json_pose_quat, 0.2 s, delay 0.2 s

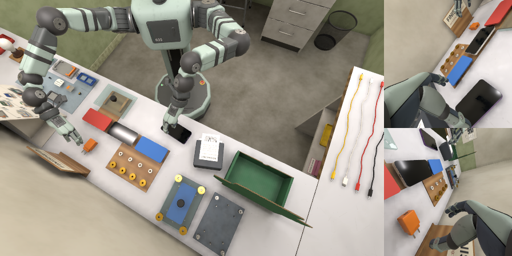R 632 -388 122, 39 -16 -91, 55 83 10, 61, tips 13 3 105, 20 77 106, 5 76 105, -8 34 55. L 576 35 116, 1 0 -100, -81 58 -1, 81, tips 13 11 103, 20 -89 104, 5 -89 105, -9 -34 55. Base. Camera 857 152 809, -34 -5 -94, 3 100 -6
{"right": {"position": [0.632, -0.388, 0.122], "rotation": [0.215, 0.294, 0.931, -0.016], "gripper": 0.061, "thumb": [0.013, 0.003, 0.105], "index": [0.020, 0.077, 0.106], "middle": [0.005, 0.076, 0.105], "ring": [-0.008, 0.034, 0.055]}, "left": {"position": [0.576, 0.035, 0.116], "rotation": [0.004, -0.457, 0.889, -0.003], "gripper": 0.081, "thumb": [0.013, 0.011, 0.103], "index": [0.020, -0.089, 0.104], "middle": [0.005, -0.089, 0.105], "ring": [-0.009, -0.034, 0.055]}, "base": [0.000, 0.000, 0.000]}

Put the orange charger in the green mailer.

{"right": {"position": [0.632, -0.387, 0.094], "gripper": 0.062, "thumb": [0.013, 0.002, 0.105], "ring": [-0.008, 0.034, 0.056]}, "left": {"position": [0.576, 0.035, 0.089], "rotation": [0.003, -0.457, 0.889, -0.003], "thumb": [0.013, 0.010, 0.103]}}
